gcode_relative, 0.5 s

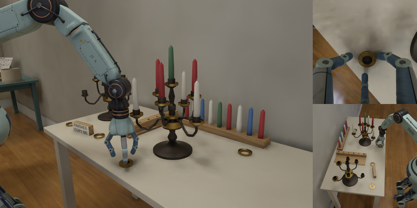R 364 -438 758, -1 0 -100, 51 -86 0, 67, tips 0 -41 146, 36 21 146, -36 21 147. Base. Camera -96 -1118 1172, 66 70 -26, 72 -69 -3

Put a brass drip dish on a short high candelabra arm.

G91 G1 X1.8 Y-4.8 Z-5.9 A0.0 B0.0 C0.0 S67.4
